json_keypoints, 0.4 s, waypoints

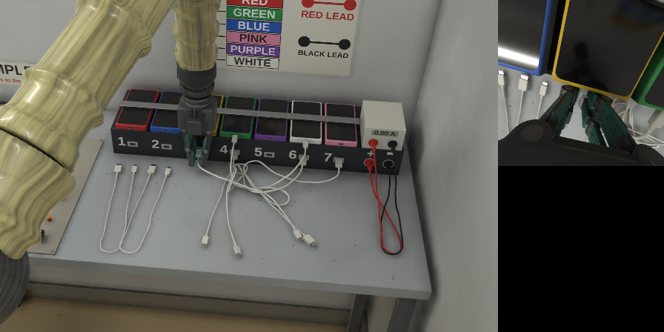R 800 -156 44, 0 0 -100, 29 -96 0, 15. Base. Camera -232 -666 974, 72 27 -64, 37 -93 3
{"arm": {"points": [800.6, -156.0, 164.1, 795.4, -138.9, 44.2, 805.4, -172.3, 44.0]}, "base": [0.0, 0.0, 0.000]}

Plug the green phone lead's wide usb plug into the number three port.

{"arm": {"points": [803.1, -155.6, 163.8, 801.1, -145.3, 43.8, 806.8, -164.5, 43.7]}, "base": [0.2, 0.0, 0.001]}
